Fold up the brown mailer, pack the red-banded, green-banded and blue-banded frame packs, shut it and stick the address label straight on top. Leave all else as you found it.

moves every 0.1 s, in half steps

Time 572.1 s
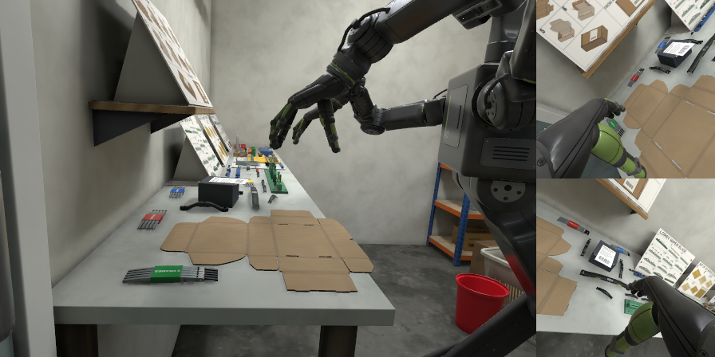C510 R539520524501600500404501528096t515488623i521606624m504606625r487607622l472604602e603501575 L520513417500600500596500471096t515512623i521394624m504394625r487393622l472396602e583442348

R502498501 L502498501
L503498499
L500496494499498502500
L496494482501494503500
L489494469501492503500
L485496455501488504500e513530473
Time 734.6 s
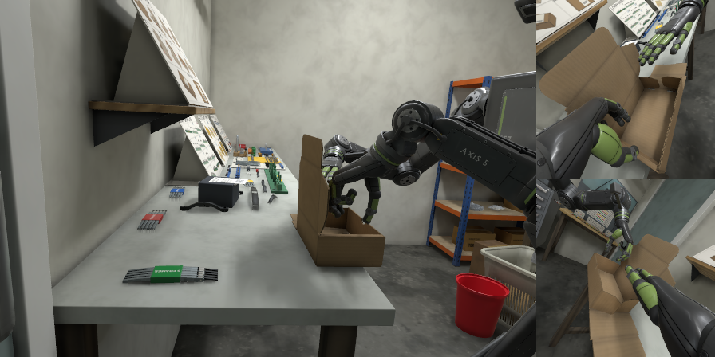C510 R547555474490589457465456417029t555604575i527644597m504653602r482645597l461621588e624542542 L545546415505599512583503445043t515483625i524424626m506424625r490460566l479461559e610527342

L489498522505462497500
L489498522505462497500
L489498522504464499500
L489500522504464499500
L492514518504470499500
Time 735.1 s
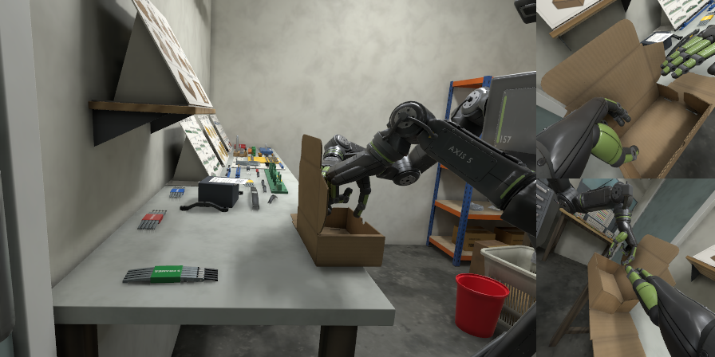C510 R547555474490589457465456417029t555604575i527644597m504653602r482645597l461621588e624542542 L542546421502598519597502477043t515483625i524424626m506424625r490460566l479461559e607531350

L493530515504476499500
L497554508503486499500
L499568502500494500500
L503572499e522522499
L503564499
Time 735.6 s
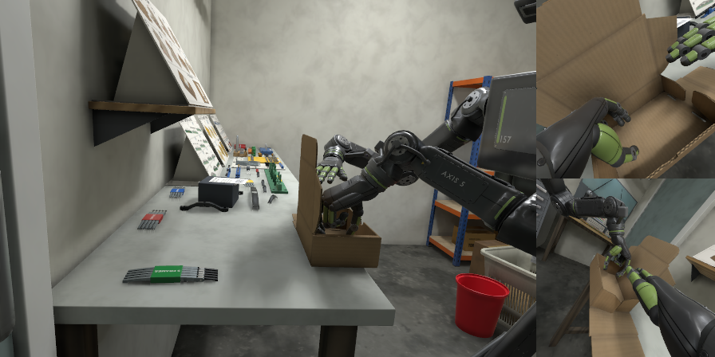C510 R547555474490589456465456418029t555604575i527644597m504653602r482645597l461621588e624542542 L540561423501598521599502489043t515483625i524424626m506424625r490460566l479461559e611537353

L503546499
L503534499
L503526499
L505532497
L504534499m500498501
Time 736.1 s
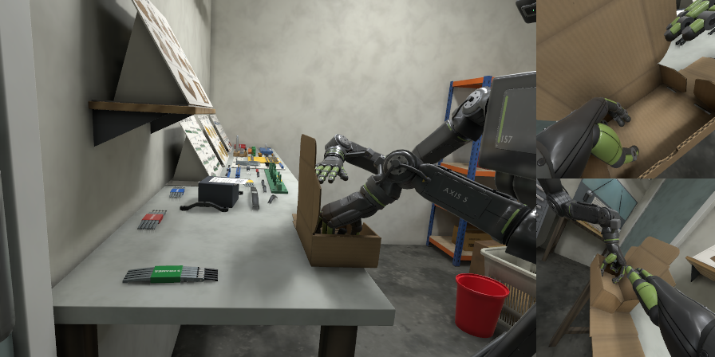C510 R547555474490589456465456418029t555604575i527644597m504653602r482645597l461621588e624542542 L540567423499598521599503489043t515483624i524424626m506425625r490460566l479461559e613540353

hold
hold
R484498497
R471496492 L505534497m500497502
R465494491
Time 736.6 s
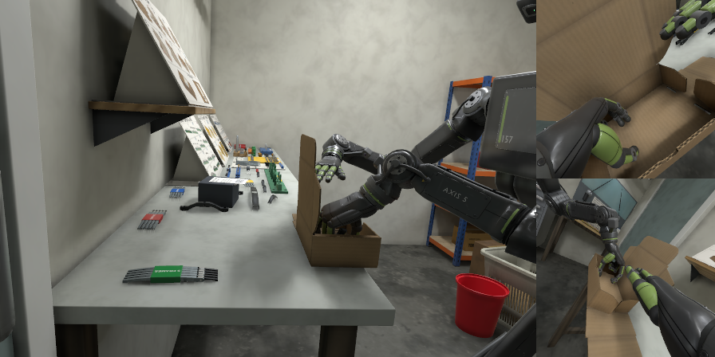C510 R544554473490589456465456417029t555604575i527644597m504653602r482645597l461621588e621542540 L540567423499598521599503489043t515483624i524424626m506425625r490460566l479461559e613540353

R471494492 Lt500499501
R504496506l499502497 Lm500496502
R541500516497502501500 Lt500498501
R555504525494508504500 Lm500495502
R554506526493514508500 Lt500497500m500494502
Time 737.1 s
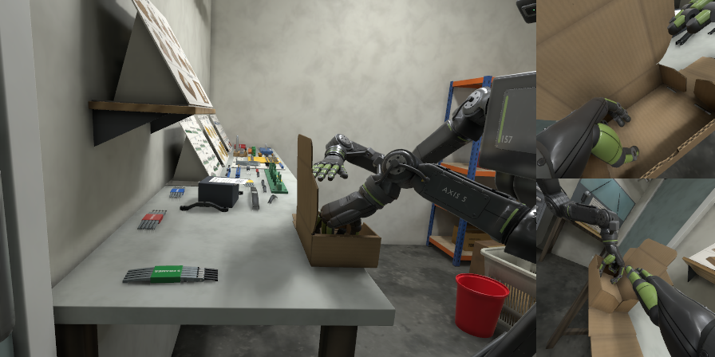C510 R549554476487588455463454419029t555604575i527644597m504653602r482645597l461621588e627542544 L540567423500598521599503489043t515483625i524424626m506425625r490460566l479461559e613539353

R547508528490522511500
R541512528485528514500
R539514530484530516500 Lm500494502
R539512528484530516500
R539514528485530514500
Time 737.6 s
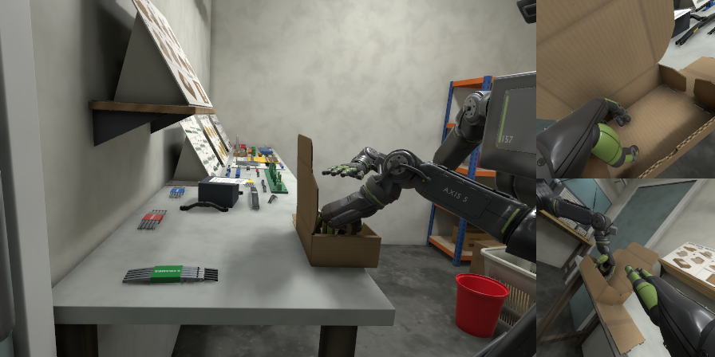C510 R560556484463579450452438437029t555604575i527644597m504653602r482645597l461620588e656547547 L540567423499598521599503489043t515483624i524424626m506424625r490460566l479461559e613539353

R537514527485530514500
R537514527484530516500 Lm500494503
R535514526487528515500
R520510515491518508500
R503504503497506501500
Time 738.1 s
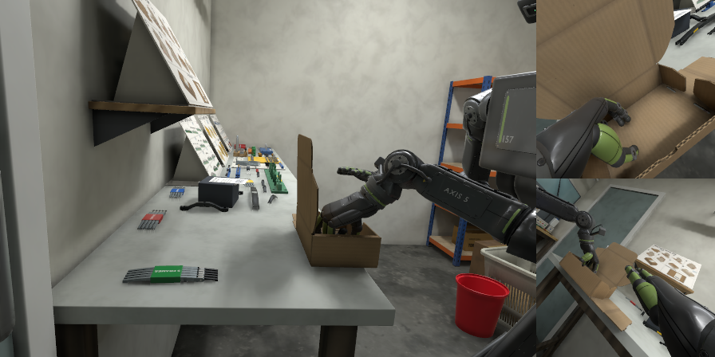C510 R570558491442566453448425459029t555604575i527644597m504653602r482645597l461620588e681551535 L540567423499598521599504489043t515482624i524424626m506424625r490460566l479461559e613540353

hold
hold
Lm499493503
hold
R494502498
R490502499
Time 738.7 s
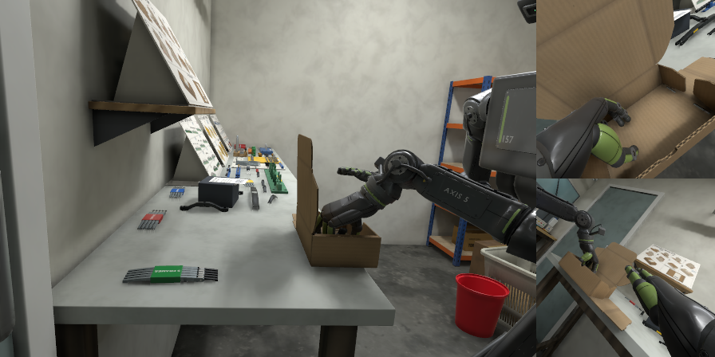C510 R569559491442567453448425459029t555604575i527644597m504653602r482645597l461620588e681551535 L540567424499598521599504489043t515483624i524424626m506424625r490460566l479461559e613540353

Lm500492503
L503534497499498496500
hold
hold
Rt501500500i500499501
Rt514488507i500493508m501496504r500497504
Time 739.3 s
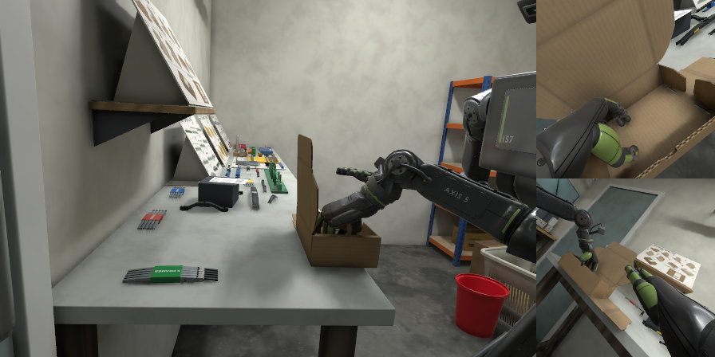C510 R569559491442567453448425459030t557603575i527643597m504653602r482645597l461620588e680552535 L540567423498598521599504490043t515483624i524424626m506424625r490460566l479461559e613540353

Rt523461524i499483516m501484513r501468521l501490508 Lm500491503
Rt508432540i498475520m502472518r505419515l507452516
Rt470414543i498476517m502462517r507404474l516425492
Rt441422524m501473510r506435451l515436461
Rt450453507i499487506m500483503r503479460l518475457
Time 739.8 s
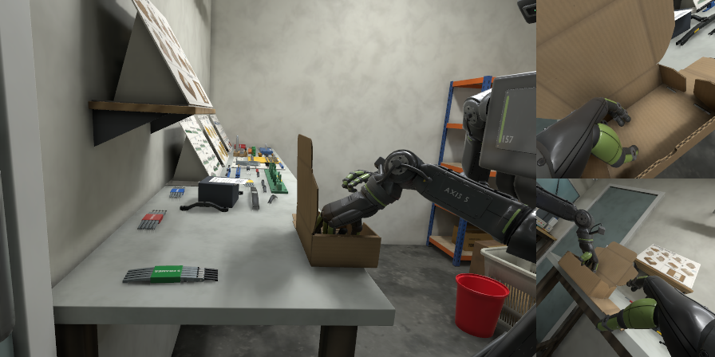C510 R569559491442567453448425459095t532502626i524612621m506611625r490540577l478540573e680552535 L540567423498598521599504490043t515482624i524424626m506424625r490460566l479461559e613540353

Rt472477498m500494501 Lt501499501
Rt490492498r500500494
Rr500500496l500500498 Lt501499500m501491502
R496508499t499509501i500487501m500491500
R494530498t500513501i500484501m500488500 Lt501500500m500491502
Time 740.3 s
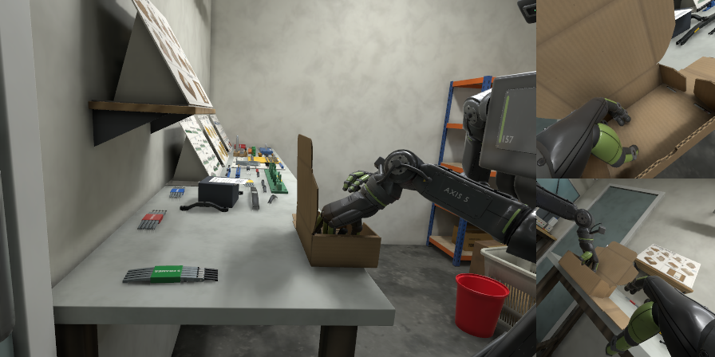C510 R569560491442567453448425459090t515494624i524597625m506601626r490540567l479539560e680552535 L540567423499598521599503490043t515482624i524424626m507424625r490460566l479461559e613540353

R492550497500500500500t500513501i500486501m500489500
R491558497497500503500t500511500i500487500m500488500
R490560499494500506500t500511500i500495500m500488500
R488560498489500513500t500509500i500496500m500488500 Lm500491503
R489560496485500518500t500504500i500497500m500495500e485530430 Lt501501501
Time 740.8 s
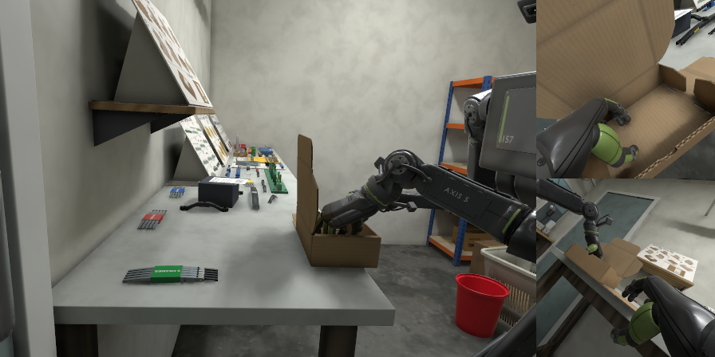C510 R567576490437559449454419464056t515511625i524583625m506582626r490540566l479539560e679559521 L540567423499598521599503490043t515482624i524424626m507424625r490460566l479461559e613540353

R490562492484500522500t500503500m500497500e476522446
R491554495485500518500t500505500i500497500m500497500r500501499l500500499e474514470
R492530497492500510500t500499500i500499500m500499500e483508488 Lt501501500
R488510498t500499500e491502501 Lt501501500
R473504493500500500500t500499500e480502510 L503534499m499490503
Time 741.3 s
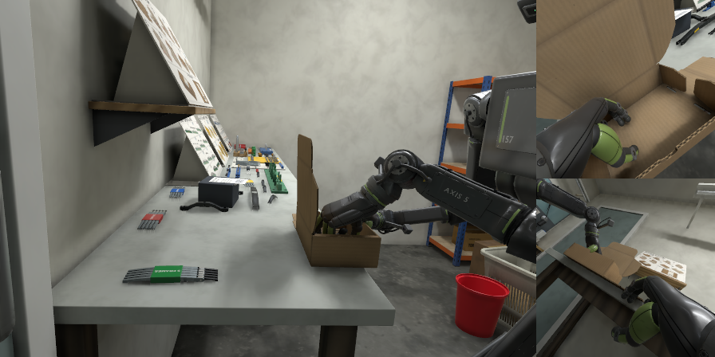C510 R565584489431546445464411471052t515513625i524580625m506581626r490541566l479539559e674562513 L540567423499598521599504490043t515482624i524424626m507424625r490460566l479461559e613540353

R457504490r500500501l500500501e466504508
R451504488 Lt501501501
R456496487
R475474487 Lt501502501
R491452489
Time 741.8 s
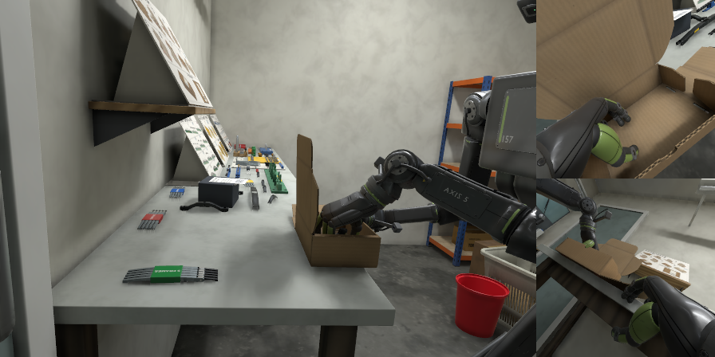C510 R556581486431546445464411471052t515513625i524580625m506580626r490541566l478539560e666564514 L540567423499598521599504490043t515482624i524424626m506424625r490460566l479461559e613540353

R499442491 Lm500490503
R497440489
R497444484
R497446476
R497450470 Lt501503500
